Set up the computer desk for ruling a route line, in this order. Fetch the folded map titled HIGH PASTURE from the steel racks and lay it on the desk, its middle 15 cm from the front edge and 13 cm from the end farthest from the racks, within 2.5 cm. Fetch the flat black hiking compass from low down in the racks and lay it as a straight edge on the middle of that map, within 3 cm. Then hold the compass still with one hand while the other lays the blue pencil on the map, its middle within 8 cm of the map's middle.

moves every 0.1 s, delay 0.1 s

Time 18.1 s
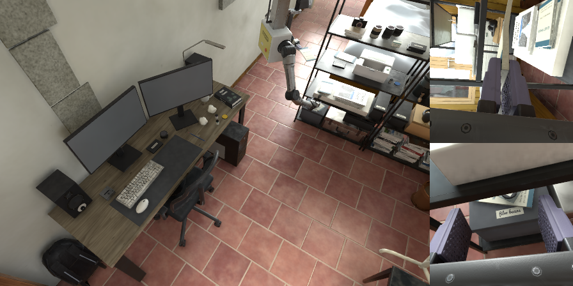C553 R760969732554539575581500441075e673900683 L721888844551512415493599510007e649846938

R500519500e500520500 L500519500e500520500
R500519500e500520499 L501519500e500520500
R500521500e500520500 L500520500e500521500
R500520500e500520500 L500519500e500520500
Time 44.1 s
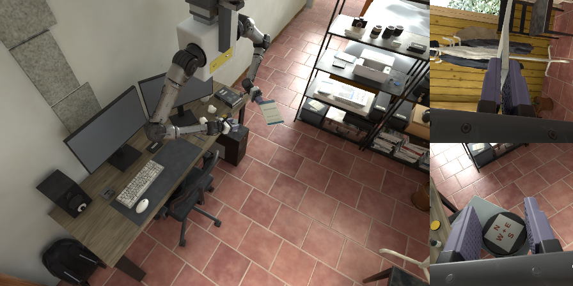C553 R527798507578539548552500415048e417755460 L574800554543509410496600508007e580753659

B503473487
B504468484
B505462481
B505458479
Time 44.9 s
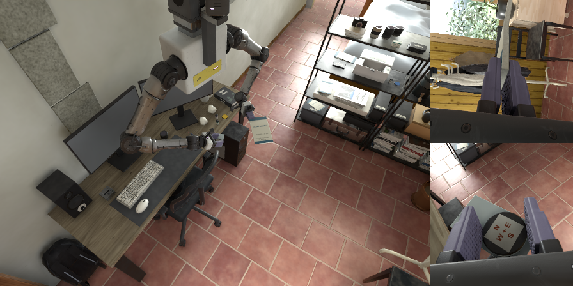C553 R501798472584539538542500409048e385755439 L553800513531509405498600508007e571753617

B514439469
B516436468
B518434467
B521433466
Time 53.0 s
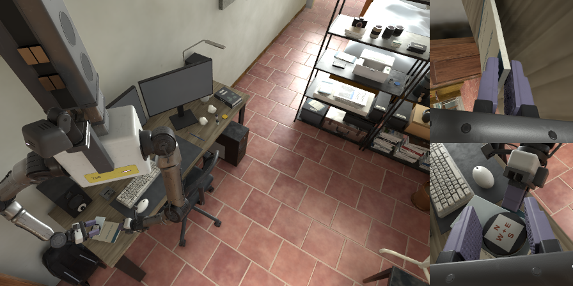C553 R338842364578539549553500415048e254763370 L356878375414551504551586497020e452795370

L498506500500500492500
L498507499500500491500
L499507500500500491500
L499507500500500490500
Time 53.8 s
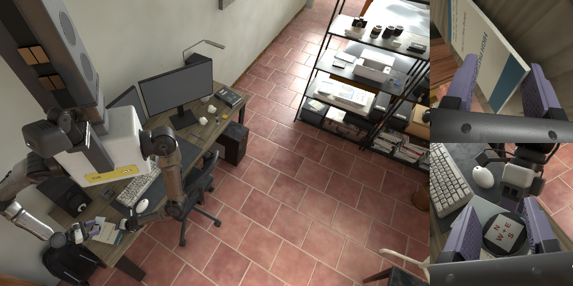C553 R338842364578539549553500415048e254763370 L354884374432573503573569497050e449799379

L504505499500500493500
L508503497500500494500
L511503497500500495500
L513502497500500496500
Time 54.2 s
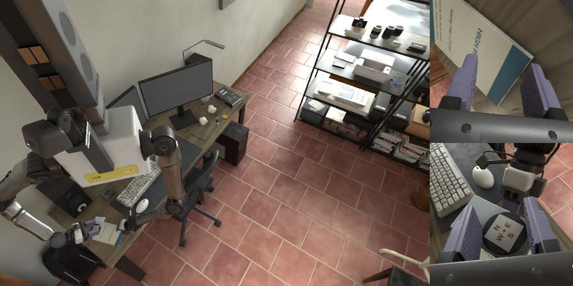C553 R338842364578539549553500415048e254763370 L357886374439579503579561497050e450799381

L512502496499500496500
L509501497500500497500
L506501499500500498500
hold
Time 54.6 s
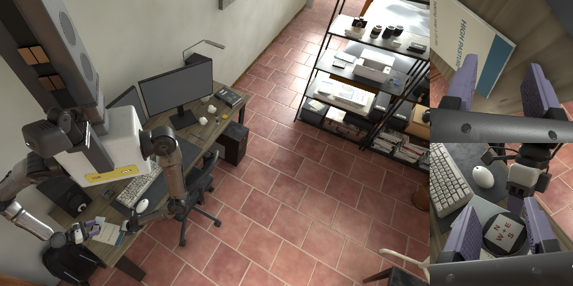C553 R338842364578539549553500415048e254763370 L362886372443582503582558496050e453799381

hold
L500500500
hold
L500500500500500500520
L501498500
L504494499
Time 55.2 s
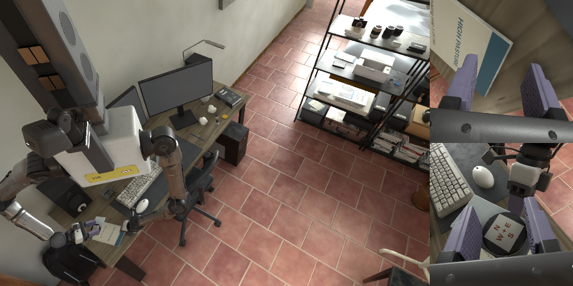C553 R338842364578539549553500415048e254763370 L362886372443582503582557496050e453799381

R501504500500499500500 L508488498
R502510500 L511483497
R503521500500498499500 L515479496499502500500
R503533500500496499500 L518476494497504500500
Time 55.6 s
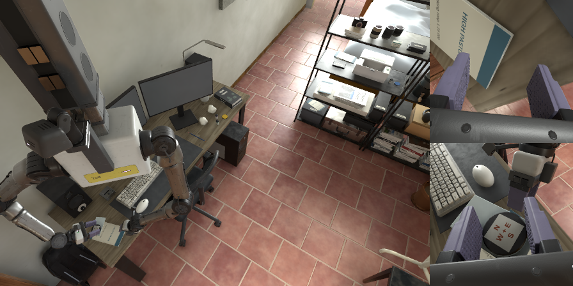C553 R338845364577539550554500416048e257767371 L366880371443582503582557496070e461798380

R504542501499496500500 L521473490493507499500
R504546504499496501500 L524472488489510499500
R503546506500497501500 L525472487487512499500
R504544506 L525472486487513499500
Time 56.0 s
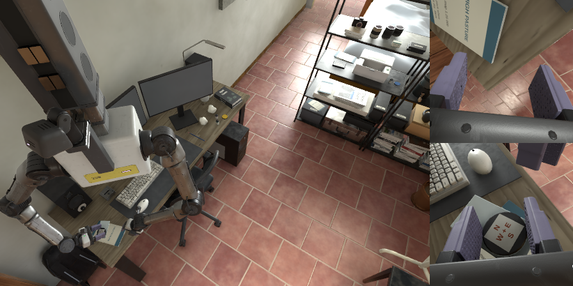C553 R339863366574539554559500419048e270781371 L375868367444583499581555479070e475792376

R504535506500499500500 L520477487489511499500
R503524504 L514485492493507500500
R500513502 L506492497496504500500
L502497499
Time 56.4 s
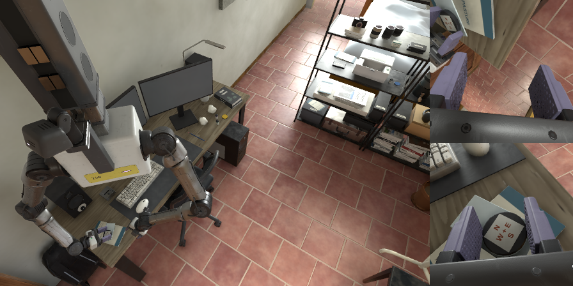C553 R341877368574538555560500420048e279788372 L383859362444583495577550460070e483787373

hold
hold
R499503500
R498506501
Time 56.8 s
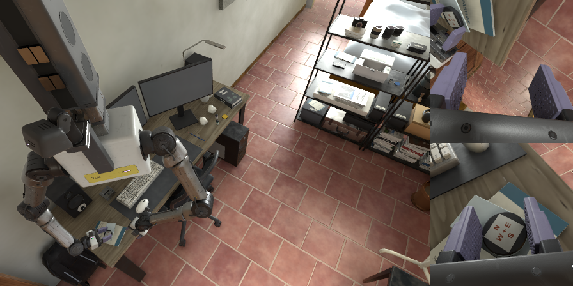C553 R341877368574539555560500420048e280788372 L383859362444583495577549459070e483787373

R498510501500500501500
R497513502499500501500
R498512502
R498510501
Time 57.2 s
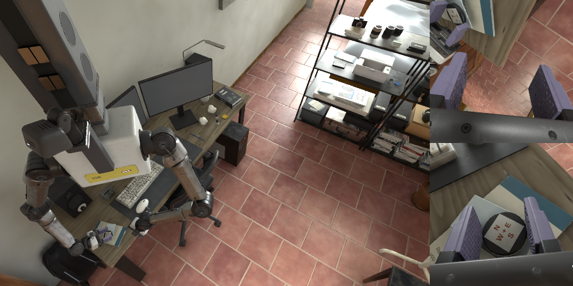C553 R340882368574539555560500420048e284791372 L383859362444583495577549460070e483787373

R499508500
R500505500
R500502500
hold
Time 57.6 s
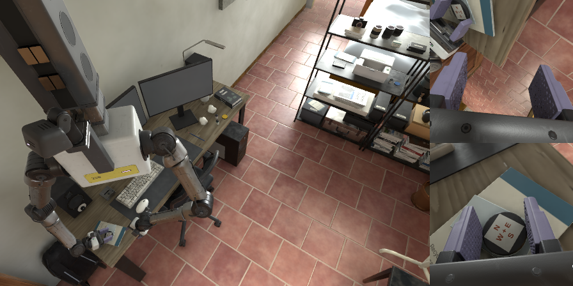C553 R340884368574539555560500420048e286792371 L383859362444583495577549460070e483787373

hold
R500501500500500500518
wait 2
R500501500
hold
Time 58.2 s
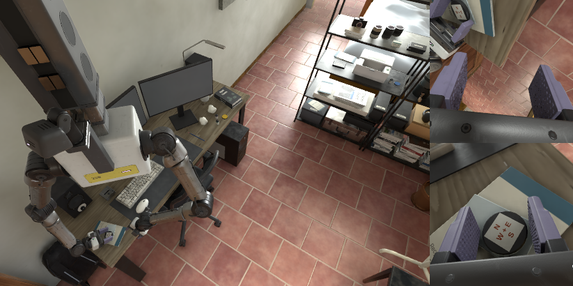C553 R340885368574539555560500420064e287792371 L383859362444583495577549460070e483787373

hold
L500500499
L502499498499500500500
L507496492497502500500
L516493484494505499500
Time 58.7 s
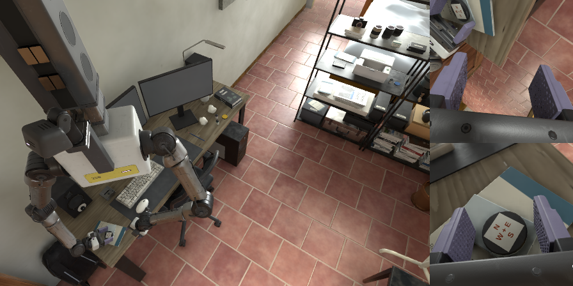C553 R340885368574539555560500420066e287792371 L384859361444583495577549459070e484786372

R501497499 L525488475491508498500e519479480
R501492499 L532484468489510498500e523471476
R500484500 L535483464487511497500e525468477
R499476501e473483500 L536482463486511497500
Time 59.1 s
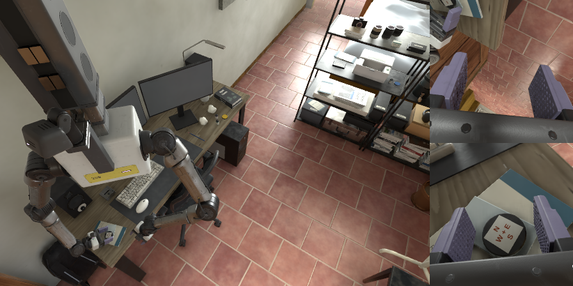C553 R340882368574539555560500420066e283790372 L395853349446583489572540443070e494775363

R501470505497497500500 L536482463487511498500
R506468511494493500500 L536482462487511498500
R515471522490489500500 L537482462486512497500
R522477532485484500500 L536482464487512497500
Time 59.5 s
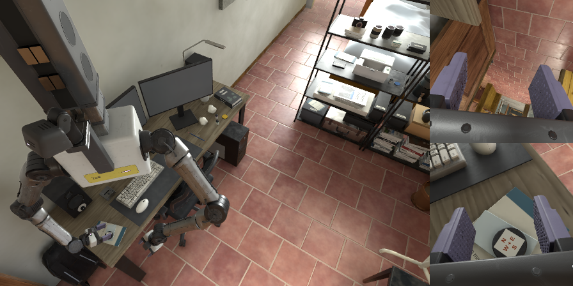C553 R342870372569544558566495425066e270781372 L411845333446582481562523425070e503759355

R527481536483481500500 L536483465487511498500
R530484536482480500500 L534483465487510498500
R533487534481479500500 L528486471490508498500
R537490530481479499500 L519490480493506498500
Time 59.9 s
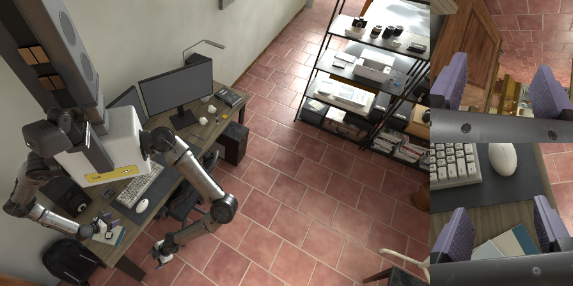C553 R354862387552560561584479450066e270781371 L426837318445580474549506413070e509745351

R539493526481479500500 L512494489496504499500
R539495523482480500500 L505498496
R533496518485484500500 L501500499499500500500
R523497512489489500500
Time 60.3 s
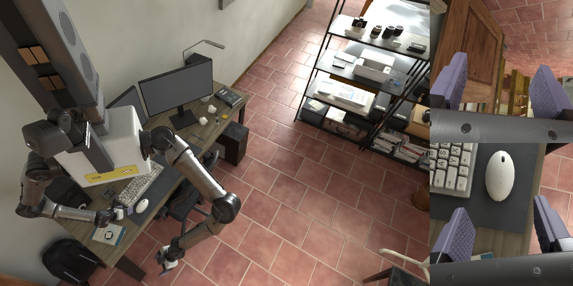C553 R371858398534576556594469484066e282790373 L430835313445579473544501410070e509742350

R512498507494494500500
R505499502498497500500
hold
hold
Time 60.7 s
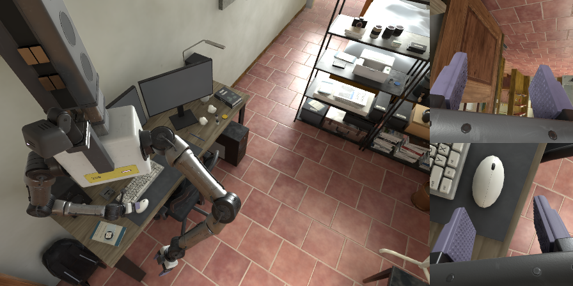C553 R376858400529580552595469495066e286792374 L430835313445579472544500410070e510742350

hold
B499502500
B495506501
B489511503
B484517505
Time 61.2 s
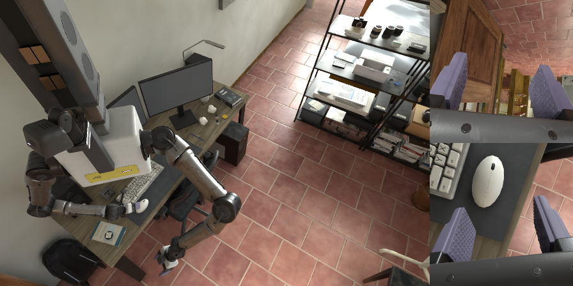C553 R377858402529580552595469495066e287792376 L431835315445579472545500411070e512742353

B479523506
B474528507
B470533508
B466538510
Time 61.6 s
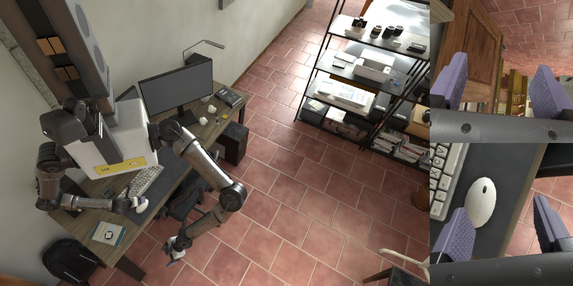C553 R385858414528580553595469497066e297792388 L441835328445579471546500411070e521742369

B462542511
B460546511
B458549512
B456551513
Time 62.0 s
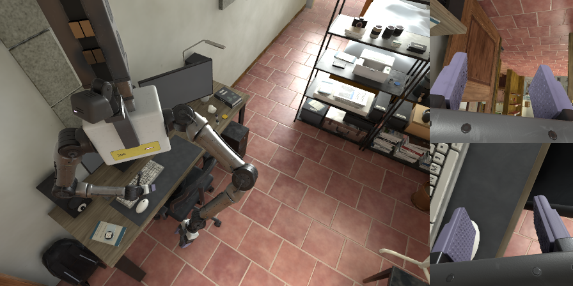C553 R398858435526580554595469500066e312792407 L458835351446579470549500413070e537742396

B456553513
B456555513
B456556513
B457555513
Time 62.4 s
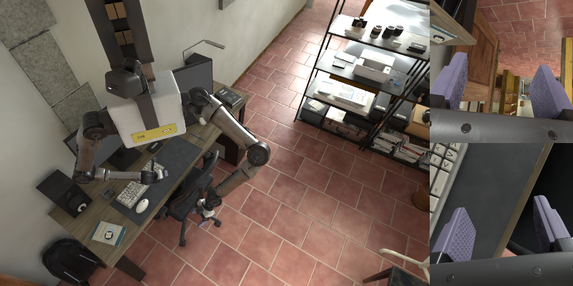C553 R415858460524580555595469504066e330792428 L478835379448579467553500415070e556742426

B458554513
B461552512
B464550512
B466547511
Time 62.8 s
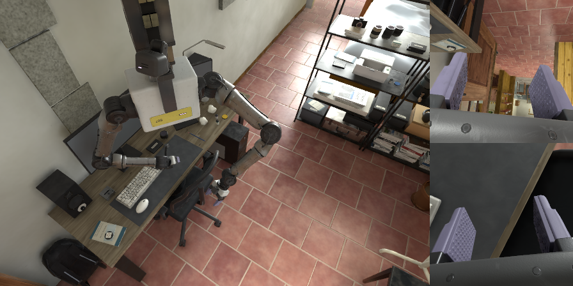C553 R431858485522580556595469507066e348792449 L497835406449579465556500417070e573742456

B469543510
B473539509
B477534508
B482528506
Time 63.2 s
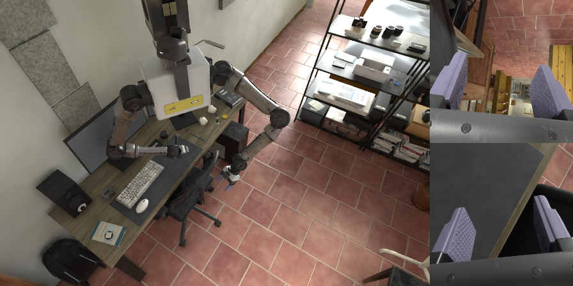C553 R444858504520580556594469510066e360792464 L512835426450579464559500419070e585742477

B486521504
B490515503
L498500499 B494509502
R500500499
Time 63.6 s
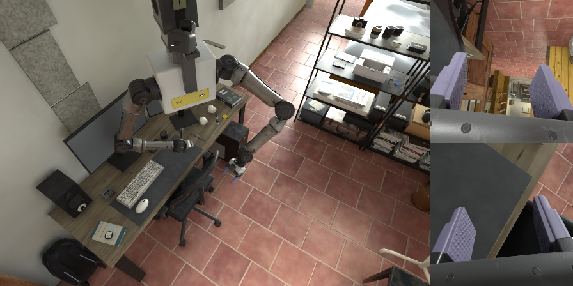C553 R449858512520580557594469511066e365792471 L518835436450579463559500420070e590742486

hold
hold
hold
hold
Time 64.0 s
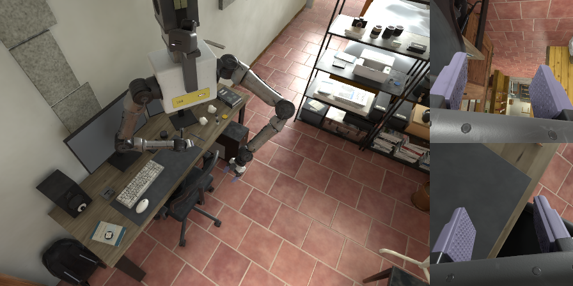C553 R449858512520580557594469511066e365792471 L518835436450579463560500420070e590742486

hold
hold
R502501506497497500469
R503501514494494499500
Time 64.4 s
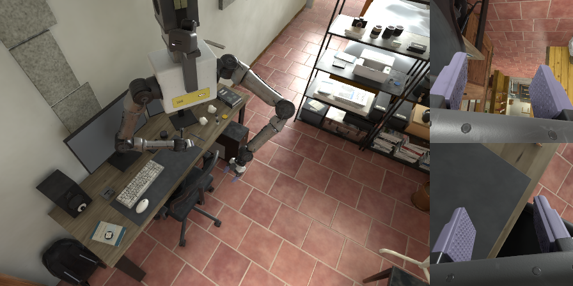C553 R450858513519581556594469514066e366793471 L518835436450579463560500420070e590742486

R505502525490489499500
R507503532486484498500
R510503537483482498500
R510503538482482498500
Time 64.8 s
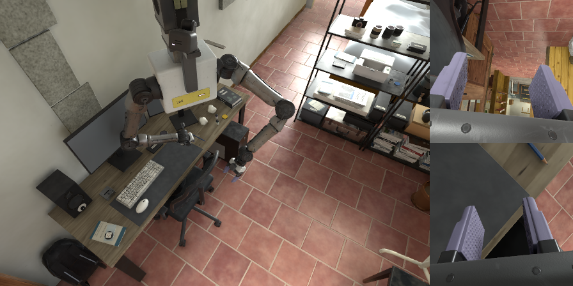C553 R453859526510590542588472539036e374797480 L518835436450579463560500420070e590742486

R510503539481481498500
R510503539481481497500
R511503539482481497500e532507529
R511503538482481498500e534505528
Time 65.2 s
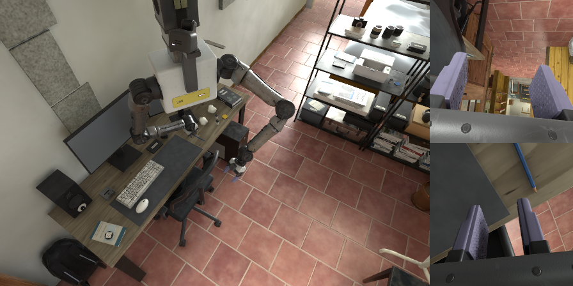C553 R457861543505598517571484568035e386801493 L518835436450579463560500420070e590742486

R511507534484483498500e533503528
R508513529487486499500e529501526
R504524519491491499500e523500518
R503532510495495499500
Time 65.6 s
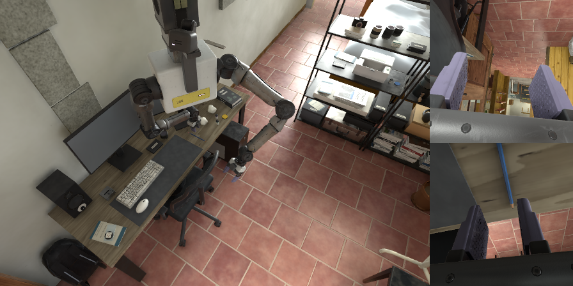C553 R461867556506600498555499583035e399801504 L518835436450579463560500420070e590742486

R501529503
R500520501
R499510500
hold
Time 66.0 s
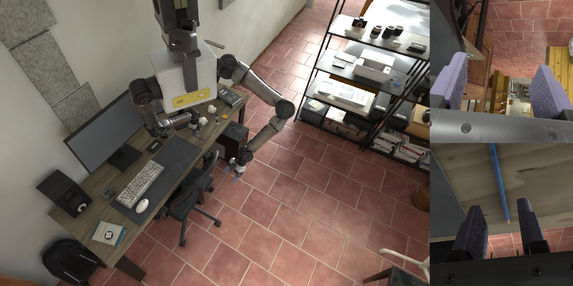C553 R462876557506600496554500584035e403801506 L518835436450579463560500420070e590742486

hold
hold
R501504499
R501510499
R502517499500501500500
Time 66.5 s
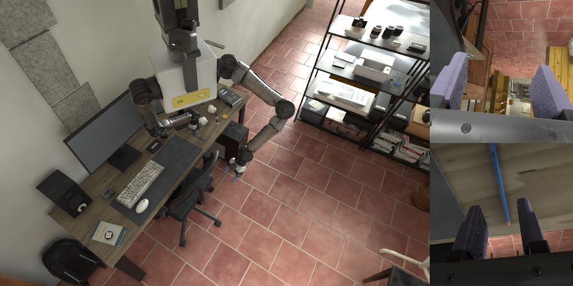C553 R462878556506600496554500584035e404801506 L518835436450579463560500420070e590742486

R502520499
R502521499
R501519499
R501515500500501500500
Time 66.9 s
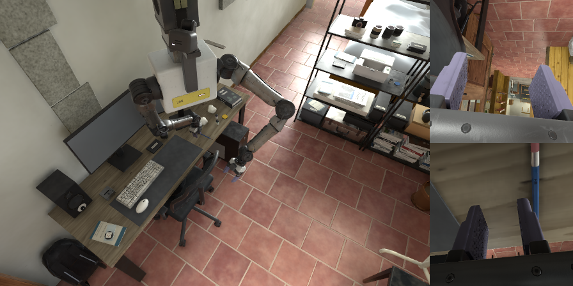C553 R462886556506600496554500584035e408801508 L518835436450579463560500420070e590742486

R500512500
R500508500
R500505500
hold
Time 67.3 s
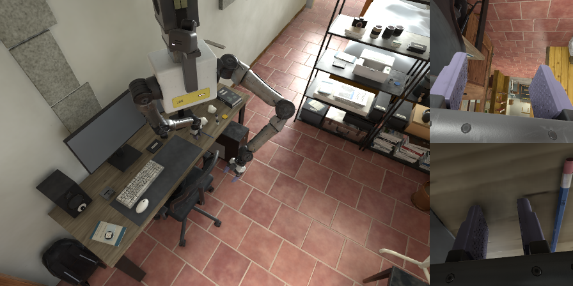C553 R463891556506600496555500583035e411800510 L518835436450579463560500420070e590742486

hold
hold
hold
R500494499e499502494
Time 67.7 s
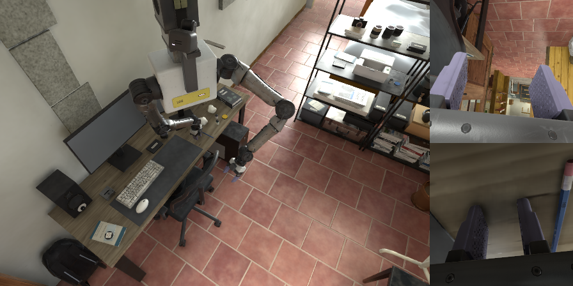C553 R462891556506600496555500583035e411800510 L518835436450579463560500420070e590742486

R500488499
R500480499
R500474501
R499477501
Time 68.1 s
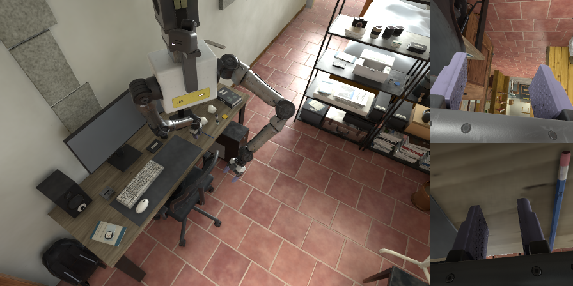C553 R463884556506600496555500583035e406801507 L518835436450579463560500420070e590742486

R500485500
R500492500
hold
R500500500
